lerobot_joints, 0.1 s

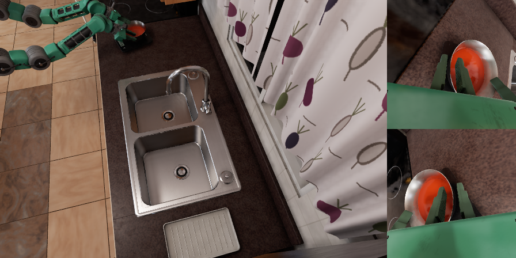R joints -14 14 41 49 152 68 15, 728 -89 982, 73 4 -68, -20 -94 -27, 25. L joints -16 14 39 51 152 64 16, 728 64 983, 76 -7 -64, 15 -95 27, 19. Torso joints 326. Base. Camera 632 -1387 2057, 17 45 -88, 94 -35 0
{"right_j1.pos": -13.9, "right_j2.pos": 14.4, "right_j3.pos": 40.9, "right_j4.pos": 49.0, "right_j5.pos": 152.4, "right_j6.pos": 68.0, "right_j7.pos": 15.2, "right_grip.pos": 24, "left_j1.pos": -15.9, "left_j2.pos": 13.9, "left_j3.pos": 39.3, "left_j4.pos": 50.8, "left_j5.pos": 152.5, "left_j6.pos": 64.2, "left_j7.pos": 16.5, "left_grip.pos": 19, "t1.pos": 326.4, "forward.pos": 0.0, "left.pos": 0.0, "turn_left.pos": 0.0}

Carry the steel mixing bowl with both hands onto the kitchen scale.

{"right_j1.pos": -13.8, "right_j2.pos": 14.3, "right_j3.pos": 40.9, "right_j4.pos": 49.0, "right_j5.pos": 152.6, "right_j6.pos": 68.0, "right_j7.pos": 14.9, "right_grip.pos": 30, "left_j1.pos": -16.0, "left_j2.pos": 13.8, "left_j3.pos": 39.3, "left_j4.pos": 50.8, "left_j5.pos": 152.3, "left_j6.pos": 64.3, "left_j7.pos": 16.6, "left_grip.pos": 30, "t1.pos": 326.4, "forward.pos": 0.0, "left.pos": -0.1, "turn_left.pos": 0.0}
